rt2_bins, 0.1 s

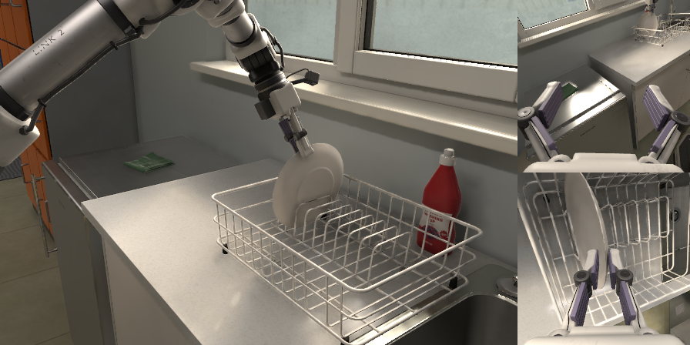R 530 -621 1123, 1 -47 -88, -67 -66 34, 13. L 518 368 1212, 38 -92 -7, -90 -35 -25, 96. Camera -359 -812 1417, 89 28 -36, 31 -95 0

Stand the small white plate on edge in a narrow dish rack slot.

0 128 128 128 128 128 128 169 128 128 128 128 128 128 0
